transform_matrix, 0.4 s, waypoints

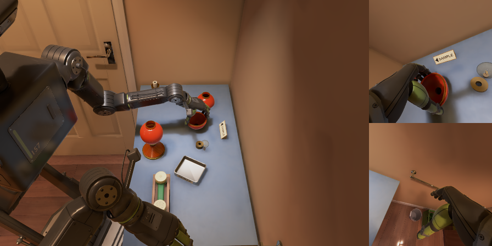R 498 -155 388, 0 0 -100, 100 0 0, 96, tips 15 -12 123, 21 106 124, 4 106 125, -13 107 122, -28 104 102. L 417 510 57, 0 1 -100, -74 -67 0, 89, tips 15 9 124, 21 -94 125, 4 -94 125, -13 -90 122, -27 -91 109. Base. Camera 609 -373 1054, -18 63 -75, 96 29 1
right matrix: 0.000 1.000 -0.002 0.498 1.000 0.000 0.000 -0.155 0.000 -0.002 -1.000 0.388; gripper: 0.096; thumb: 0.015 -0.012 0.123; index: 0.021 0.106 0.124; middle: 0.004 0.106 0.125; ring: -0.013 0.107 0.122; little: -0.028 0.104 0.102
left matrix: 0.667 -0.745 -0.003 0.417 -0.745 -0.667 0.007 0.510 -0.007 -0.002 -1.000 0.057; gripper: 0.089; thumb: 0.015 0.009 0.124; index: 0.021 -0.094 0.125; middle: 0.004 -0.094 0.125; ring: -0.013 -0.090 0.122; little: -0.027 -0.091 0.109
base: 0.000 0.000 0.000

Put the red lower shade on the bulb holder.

right matrix: 0.000 1.000 -0.002 0.498 1.000 0.000 0.001 -0.155 0.001 -0.002 -1.000 0.388
left matrix: 0.667 -0.745 -0.003 0.415 -0.745 -0.667 0.007 0.511 -0.007 -0.003 -1.000 0.066; gripper: 0.074; thumb: 0.015 -0.010 0.128; index: 0.020 -0.081 0.126; middle: 0.004 -0.085 0.125; ring: -0.013 -0.088 0.122; little: -0.028 -0.088 0.109
